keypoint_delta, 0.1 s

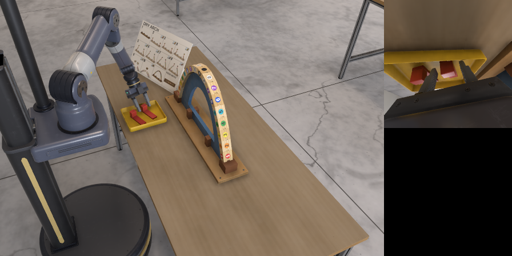R -248 1139 1438, 35 87 -36, 71 0 70, 55. Base. Camera 1170, 0 67 74, 100 -1 0

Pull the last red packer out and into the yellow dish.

R493462505500499500500499500 B500500500
